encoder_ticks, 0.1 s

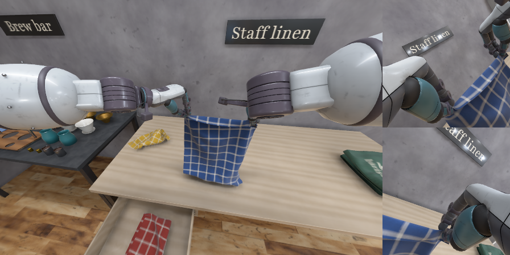R joints 147 44 -117 133 51 -92 110, 657 -163 1195, 33 -15 -93, 86 -35 36, 0, tips 18 55 151, 32 68 154, 6 68 154. L joints 136 66 -110 132 40 -29 64, 658 103 1211, 43 -34 -84, -66 51 -55, 0, tips 21 -49 153, 31 -61 155, 11 -63 156. Torso joints 483. Base. Head 9 35. Camera 201 13 1463, 81 12 -58, 15 -99 0
3715,2551,719,3559,2628,1001,3303,0,18,55,151,32,68,154,6,68,154,3591,2796,799,3546,2503,1713,2775,0,21,-49,153,31,-61,155,11,-63,156,483,0,0,2048,2145,2451

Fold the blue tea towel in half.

3690,2545,705,3520,2592,1037,3290,0,26,87,135,28,43,142,7,56,148,3561,2772,799,3501,2477,1739,2781,0,26,-89,134,28,-35,141,7,-47,146,484,0,0,2048,2145,2451
